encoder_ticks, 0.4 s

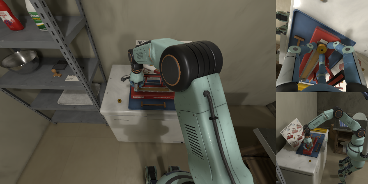R joints -22 38 78 -3 56 28, 537 219 95, 1 1 -100, 100 -8 1, 34, tips 0 -25 147, 22 13 146, -22 13 147. Torso joints 272. Base. Head 0 52. Camera 48 210 665, 62 0 -79, 0 -100 0
1801,2476,2938,2012,2686,2365,34,0,-25,147,22,13,146,-22,13,147,272,0,0,2048,2048,2639

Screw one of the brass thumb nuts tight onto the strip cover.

1800,2479,2933,2011,2692,1794,34,0,-25,146,22,13,146,-22,13,147,272,0,0,2048,2048,2639
